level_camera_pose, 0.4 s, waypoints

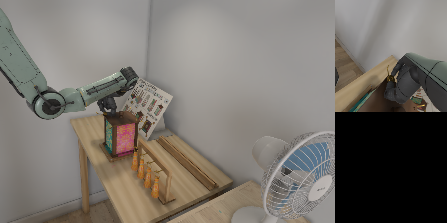R -260 468 1002, -3 100 3, -77 -4 64, 8, tips 23 37 129, 24 76 131, 8 52 89, -14 49 80. Base. Camera 660, 4 39 92, 99 -10 0
R435617501497600503423496564008t500500500i500500500m500500500r500500500 B500500500

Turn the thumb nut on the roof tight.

R435617500497600503427496569004t500502497i501496497m500500494r500500495
